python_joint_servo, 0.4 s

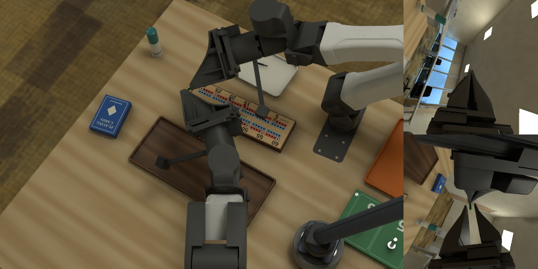R joints 8 -42 153 -9 62 53, 335 -152 977, 80 57 -19, -17 52 84, 16. L joints 65 24 131 -76 106 -75, 350 -127 966, 63 -75 20, 12 34 93, 2. Camera -51 372 2055, 27 -36 -89, -89 -45 -9
right.servo_j([0.131, -0.730, 2.678, -0.163, 1.087, 0.923])
right.gripper.move(0.016)
left.servo_j([1.142, 0.413, 2.286, -1.334, 1.842, -1.311])
left.gripper.move(0.002)

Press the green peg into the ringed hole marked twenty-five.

right.servo_j([0.132, -0.737, 2.678, -0.152, 1.099, 0.923])
left.gripper.move(0.000)
